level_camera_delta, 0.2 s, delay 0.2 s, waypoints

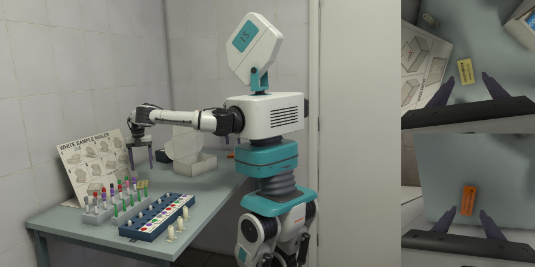R 189 468 2006, 7 99 12, -87 0 49, 71. L -336 462 1544, 1 100 3, 100 -1 6, 84. Base. Camera 559, -1 19 98, 100 6 0

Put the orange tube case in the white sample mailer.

R500499500500500500500 L493511498497495501500 B500500500
